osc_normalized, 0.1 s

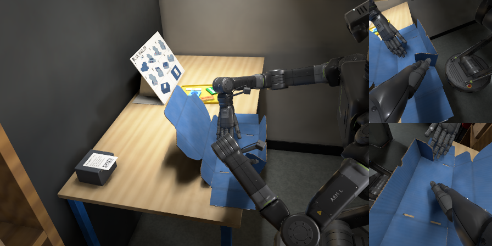R 468 -112 833, -31 -32 -90, 9 93 -36, 29, tips 55 104 74, 26 143 97, 5 153 102, -17 145 97, -40 123 85. L 386 197 850, -32 20 -93, -10 97 24, 28, tips 55 -104 75, 26 -143 98, 4 -152 103, -18 -145 98, -40 -123 85. Base. Camera 328 971 1649, 27 -78 -57, -96 -27 -9

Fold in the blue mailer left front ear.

[0.000, 0.000, 0.000, 0.000, 0.000, 0.000, 0.70, 0.000, 0.000, 0.000, 0.000, 0.000, 0.000, 0.000, 0.000, 0.000, 0.000, 0.000, 0.000, 0.000, 0.000, 0.000, -0.049, -0.069, 0.005, -0.015, 0.013, 0.008, 0.38, 0.000, 0.000, 0.000, 0.000, 0.000, 0.000, -0.003, -0.006, -0.002, 0.000, 0.000, 0.000, 0.000, 0.000, 0.000, 0.000, 0.000, 0.000]
